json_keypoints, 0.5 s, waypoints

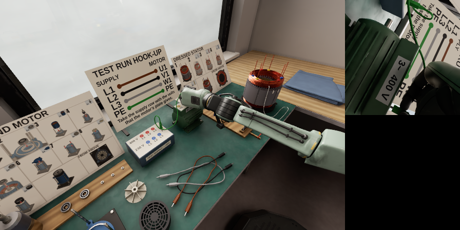R 704 -37 954, 66 -71 -24, 73 68 -2, 0, tips 21 44 128, 25 67 131, 8 54 77, -14 51 68. Camera 272 431 1362, 60 -47 -65, -66 -75 -7
{"arm": {"points": [625.0, 48.8, 982.1, 696.8, -43.7, 953.9, 711.4, -30.1, 953.6], "thumb": [20.7, 43.5, 128.0], "index": [24.5, 67.2, 130.8], "middle": [7.8, 53.6, 76.7], "ring": [-13.7, 51.3, 68.1]}}

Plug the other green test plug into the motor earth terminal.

{"arm": {"points": [652.8, 65.8, 967.2, 692.9, -44.0, 938.5, 711.0, -35.5, 938.2], "thumb": [25.8, 64.5, 116.1], "index": [29.5, 45.1, 116.9], "middle": [7.8, 53.6, 76.1], "ring": [-13.8, 51.3, 68.1]}}
